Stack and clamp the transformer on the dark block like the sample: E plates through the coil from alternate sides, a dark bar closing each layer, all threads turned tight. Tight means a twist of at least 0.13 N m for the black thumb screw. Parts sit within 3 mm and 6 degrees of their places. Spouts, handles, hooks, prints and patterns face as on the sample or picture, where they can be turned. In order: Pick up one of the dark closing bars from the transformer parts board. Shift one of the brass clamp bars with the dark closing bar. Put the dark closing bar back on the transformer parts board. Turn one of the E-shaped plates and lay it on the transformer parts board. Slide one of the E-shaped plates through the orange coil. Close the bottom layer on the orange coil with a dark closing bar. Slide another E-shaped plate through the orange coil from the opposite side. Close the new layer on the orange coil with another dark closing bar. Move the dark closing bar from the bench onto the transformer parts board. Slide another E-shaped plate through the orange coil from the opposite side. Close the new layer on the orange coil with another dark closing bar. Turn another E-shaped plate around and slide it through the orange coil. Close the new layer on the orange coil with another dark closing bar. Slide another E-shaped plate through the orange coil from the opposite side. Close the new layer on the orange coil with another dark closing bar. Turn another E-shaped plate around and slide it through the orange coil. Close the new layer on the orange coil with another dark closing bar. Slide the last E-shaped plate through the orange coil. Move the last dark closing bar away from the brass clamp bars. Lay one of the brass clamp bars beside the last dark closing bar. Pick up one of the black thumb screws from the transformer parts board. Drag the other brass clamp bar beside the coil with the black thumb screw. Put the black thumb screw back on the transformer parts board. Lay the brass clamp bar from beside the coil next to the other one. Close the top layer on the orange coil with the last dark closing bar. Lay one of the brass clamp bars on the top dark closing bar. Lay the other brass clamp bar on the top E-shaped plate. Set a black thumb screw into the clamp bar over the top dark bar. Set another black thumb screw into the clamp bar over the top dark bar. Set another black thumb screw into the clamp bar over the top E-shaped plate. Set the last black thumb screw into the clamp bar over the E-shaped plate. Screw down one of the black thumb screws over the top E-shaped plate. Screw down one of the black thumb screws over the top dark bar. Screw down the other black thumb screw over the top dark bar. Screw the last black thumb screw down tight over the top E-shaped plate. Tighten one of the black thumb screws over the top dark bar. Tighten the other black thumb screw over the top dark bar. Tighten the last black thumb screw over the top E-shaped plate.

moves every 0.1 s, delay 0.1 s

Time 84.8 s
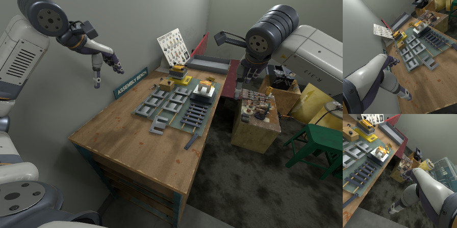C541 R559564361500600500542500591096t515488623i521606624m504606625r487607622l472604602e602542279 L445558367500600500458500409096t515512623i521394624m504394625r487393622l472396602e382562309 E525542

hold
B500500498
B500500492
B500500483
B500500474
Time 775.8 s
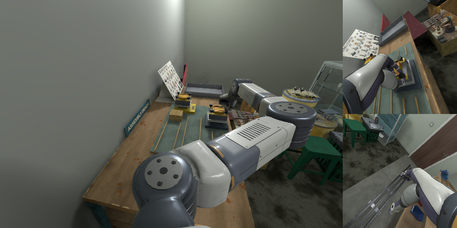C531 R642568246500600500599500512096t515488623i521606624m504606625r487607622l472604602e595546166 L583604432500600503499503400008t515468624i515435625m506456574r490460566l478461559e573551325 E583531

L499500500500526500500t501490497i502514497m500500498r500500499l501500499
L499500500500530499500t502479492i504524491m500500497r500500497l501500497
L499500500500531500500t503474489i505527488m500500497e483474519
L500500500500531500500t502472488i506528487m500500497r500500497
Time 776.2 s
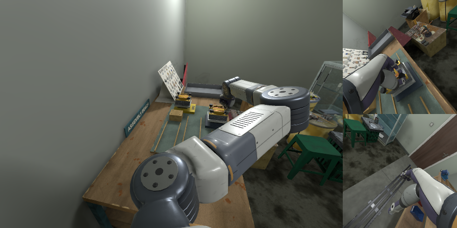C531 R642568246500600500599500512096t515488623i521606624m504606625r487607622l472604602e595546166 L583604432502600503463503407005t517467624i515438625m506456572r490460564l479460558e570542328 E583531

L500500500500530500500t499473488i505528487m500500497r500500497l501500498
L501499499500520500500m500500497l501500498
Lm500500497r500500497l500500498
Lt494474489i505528487m500500497r500500497l500500498
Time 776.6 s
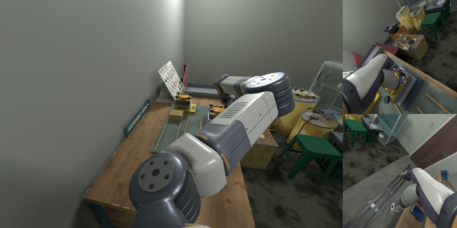C531 R642568246500600500599500512096t515488623i521606624m504606625r487607622l472604602e595546166 L583604432502600503435503424003t522465623i516438625m507456569r490460561l479460555e563536335 E583531

hold
L502499499500501500500m500500497r500499497l500499498
L502499499500506500500
L502499498500510500500t493474488m500500497l500499498
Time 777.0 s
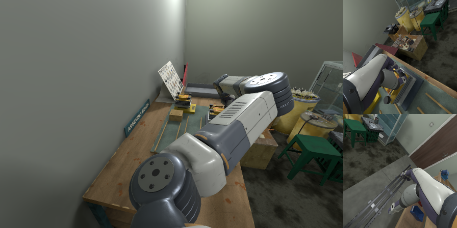C531 R642568246500600500599500512096t515488623i521606624m504606625r487607622l472604602e595546166 L582604432502600503434503425003t522465623i515438625m507456565r490459558l479460553e563536336 E583531

hold
L499500500500503500500i505528487m500499498r500499499l500499499
L499500501500501500500
hold
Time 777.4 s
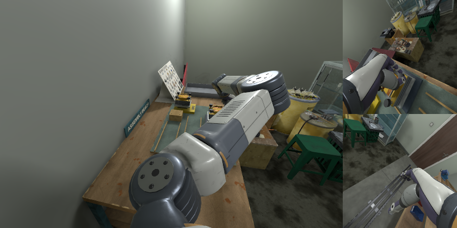C531 R642568246500600500599500512096t515488623i521606624m504606625r487607622l472604602e595546166 L583604432503600502428504431003t519465623i516439625m507455563r490459556l478459551e561536338 E583531

Lt496481492i504522491r500499500
Lt498493498i501508498r499500500
Lt500501500i499499500r500501500
Lt500503500i499497500r500501500
L499500501t499504500i499495500
hold
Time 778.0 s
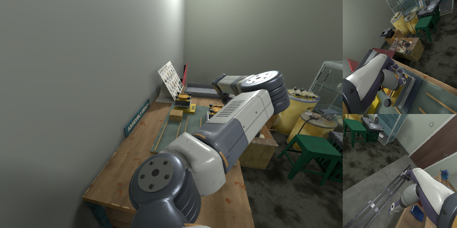C531 R642568246500600500599500512096t515488623i521606624m504606625r487607622l472604602e595546166 L583604432503600502428504431007t520468624i516437625m507455562r490459556l478458551e561536338 E583531

Lt499502500
Lt499503500m500501504r500501502l500501502
Lt498503501m500501506r500501506l500501503
Lt497503501i500499500r500501505l501503504
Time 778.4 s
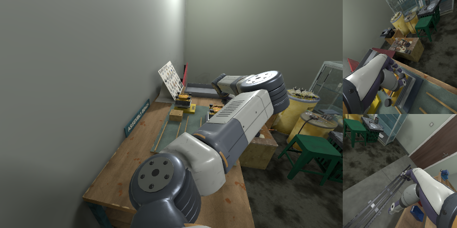C531 R642568246500600500599500512096t515488623i521606624m504606625r487607622l472604602e595546166 L583604432503600502428503431012t518471624i515433625m507456564r490460557l478459552e561536338 E583531

Lm500500503l501501505
Lm500500502r500500502
Lm500500502r500500502l500500503
L500500500500497500500m500500502r500500502
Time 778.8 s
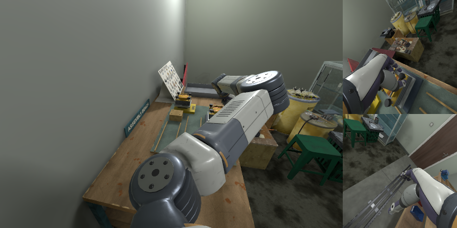C531 R642568246500600500599500512096t515488623i521606624m504606625r487607622l472604602e595546166 L583604432503600502428503431015t516474625i515432625m507456569r490460562l479460557e561536338 E583531

L500500499500480500500m500500502r500500502l500500502e513502485
L500501499500462500500m499500502r500500502
L501500499500456500500m499500502
L502500500500457501500m500500502r500500502
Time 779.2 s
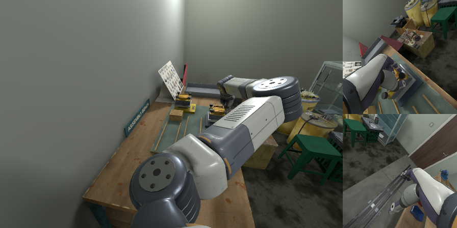C531 R642568246500600500599500512096t515488623i521606624m504606625r487607622l472604602e595546166 L583604432502600503455503411015t516474625i515432625m506456571r490460565l479461559e566538332 E583531

L501501501500467501500m500500502
L500501501501483500500m500500502
Lm500500502
hold
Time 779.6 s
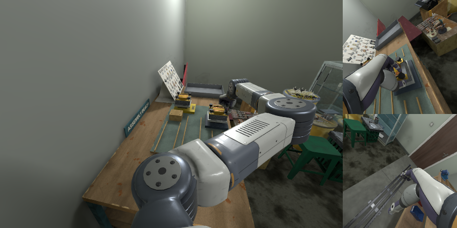C531 R642568246500600500599500512096t515488623i521606624m504606625r487607622l472604602e595546166 L583604432500600504492504400014t516474625i515432625m506457573r490460566l479461559e572548325 E583531

hold
Lt499495500i500505500e499495501
L501501500499501500500
Lt500495500i500505500
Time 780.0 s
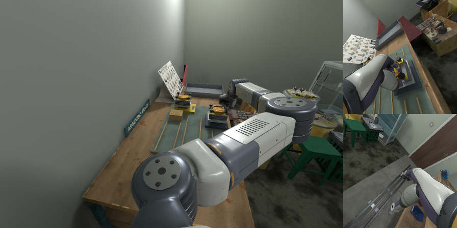C531 R642568246500600500599500512096t515488623i521606624m504606625r487607622l472604602e595546166 L583604432501600504491504400011t515472625i515434626m506457574r490460566l479461559e572548325 E583531

L499500500500502500500t500495500i500506500
Lt500495500i500501500
L500500500500502500500t500495498i501506498
L500500500500506500500t501484494i503518493m500500497r500500498l500500498
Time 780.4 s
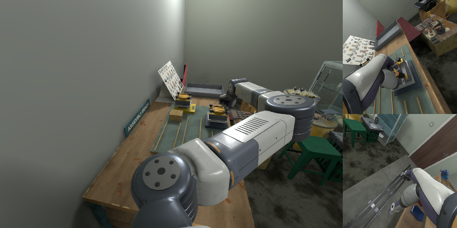C531 R642568246500600500599500512096t515488623i521606624m504606625r487607622l472604602e595546166 L583604432501600503489503401007t515468625i515436626m506457574r490460566l479461559e572546326 E583531

L500500500500511500500t503474489i505528488r500500497
L499500500500519500500t503471487i505531486m500500497l501500497
L499499500500526500500t502478492i504523491m500500497r500500497
L500499500500530500500t499483494i503518493m500500497r500500497l501499498
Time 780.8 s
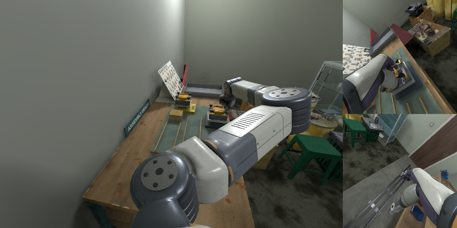C531 R642568246500600500599500512096t515488623i521606624m504606625r487607622l472604602e595546166 L583604432501600503469503405004t518466624i516438625m506456571r491460564l479461557e570543327 E583531

L500500500500531500500t497481493i503521492m500500497l500500498
L501500499500532500500t496477491i504524490m500500497r500500497l500500498e478486523
L501499499500530500500t496475489i505527488m500500497r500500497l500500498
L501499499500519499500t495473488i506530486m500500497l500499498
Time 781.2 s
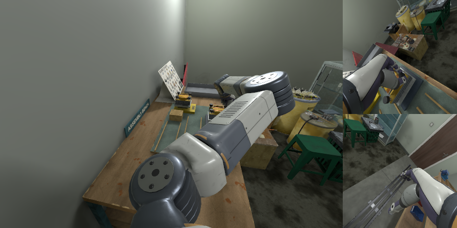C531 R642568246500600500599500512096t515488623i521606624m504606625r487607622l472604602e595546166 L583604432502600502431503427003t520466624i515439625m507456568r491460560l479460554e563536336 E583531

L499499501500508500500m500500497r500499498l500499498
L499499500t496473488m500500497l500499498
L499499500500500500500m500499498r499499498
hold
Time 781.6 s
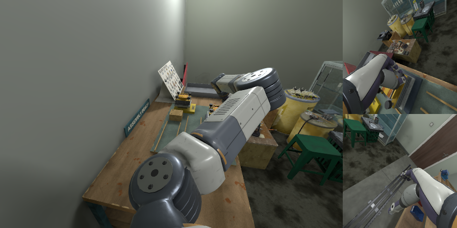C531 R642568246500600500599500512096t515488623i521606624m504606625r487607622l472604602e595546166 L583604432502600502423503436002t520465624i516440625m507456564r491460558l479459552e559535340 E583531

Lt496479492i504522491
Lt498493498i501508498r500500501
Lt500501500i500499500m500501501r501500501
Lt500503500i500497500
Lt499505500i500496500
Lt497507500i500494500m500499503r500500502l500501504
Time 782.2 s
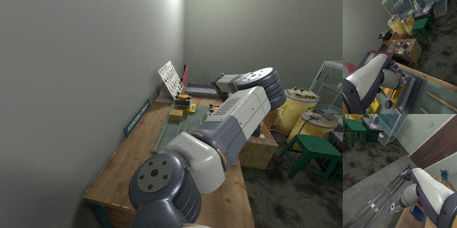C531 R642568246500600500599500512096t515488623i521606624m504606625r487607622l472604602e595546166 L583604432503600502424503436006t521467624i515437625m507456564r491459558l478459552e559535340 E583531

Lt496506500m500500504r499499505l500501503
Lt496504500i500498500
Lt497501500m499501507r499500503l501502503
Lr500500502l501502503
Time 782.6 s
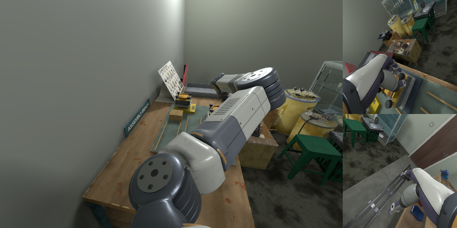C531 R642568246500600500599500512096t515488623i521606624m504606625r487607622l472604602e595546166 L583604432503600502423503436015t517474624i515431625m507456568r490459562l478460555e559535340 E583531

Lm500500502r500500502
Lm500500502r500500502l500500502
Lr500500502
L500499500t500507500i500494500m500500502
L499493500t500519500i500482500r500501501l500499501
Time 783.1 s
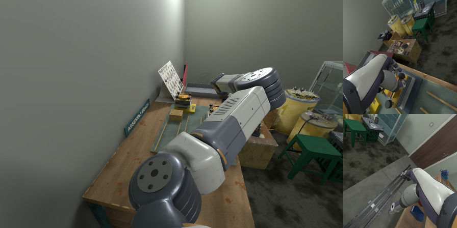C531 R642568246500600500599500512096t515488623i521606624m504606625r487607622l472604602e595546166 L583604432503600502423503436015t515474624i515432625m506457573r490459565l479462558e559535340 E583531

L497486499t500521500i500480500
L490481494
L482478488
L476475481e500471484
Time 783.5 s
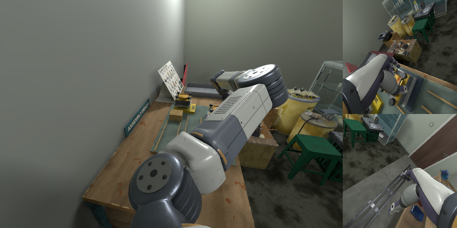C531 R642568246500600500599500512096t515488623i521606624m504606625r487607622l472604602e595546166 L581599431503600502423503436044t515494624i515412626m506457574r490460566l479461559e559532338 E583531

L473473475e500467479
L474471469e501467474
L478471466e502470471
L486474466
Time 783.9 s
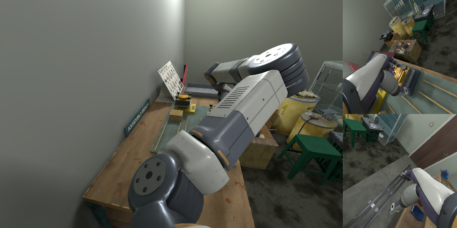C531 R642568246500600500599500512096t515488623i521606624m504606625r487607622l472604602e595546166 L570588421503600502424504436047t515496624i515411625m506457574r490460566l479461559e559519330 E583531

L492479468
L497490477
L499499486
L500502493
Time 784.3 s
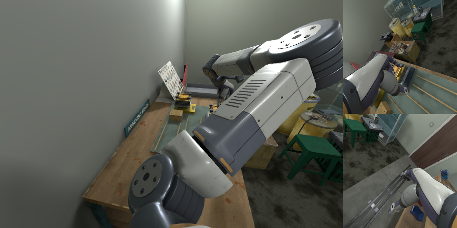C531 R642568246500600500599500512096t515488623i521606624m504606625r487607622l472604602e595546167 L566579409503600503424504436047t515496624i515411625m506457574r490460566l479461559e561511319 E583531

L500502497
hold
hold
hold
hold
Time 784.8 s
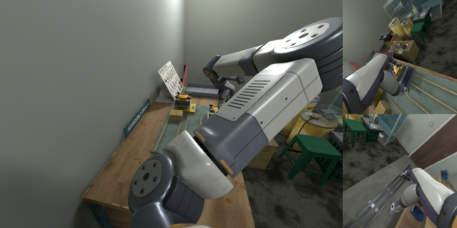C531 R642568246500600500599500512096t515488623i521606624m504606625r487607622l472604602e595546166 L566580407503600502423503436047t515496624i515411625m506457574r490460566l479461559e561510317 E583531

hold
hold
L499500500
hold
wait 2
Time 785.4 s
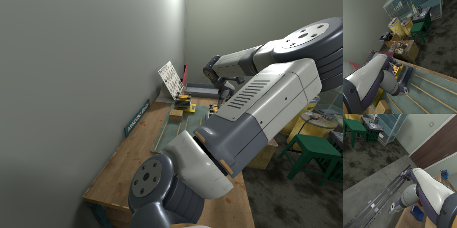C531 R642568246500600500599500512096t515488623i521606624m504606625r487607622l472604602e595546166 L566580407503600502423503436047t515496624i515411625m506457574r490460566l479461559e561510317 E583531

hold
hold
hold
hold
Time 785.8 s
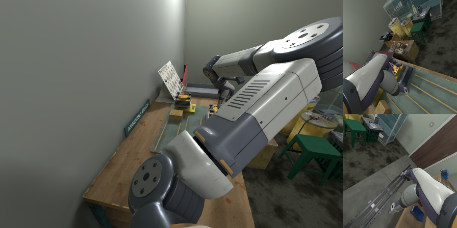C531 R642568246500600500599500512096t515488623i521606624m504606625r487607622l472604602e595546166 L566580407503600502423503436047t515496624i515411625m506457574r490460566l479461559e561510317 E583531

hold
hold
hold
hold
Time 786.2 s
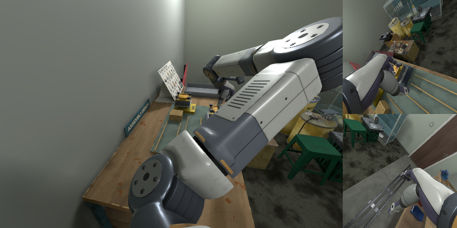C531 R642568246500600500599500512096t515488623i521606624m504606625r487607622l472604602e595546166 L566580407503600502423503436047t515496624i515411625m506457574r490460566l479461559e561510317 E583531

done
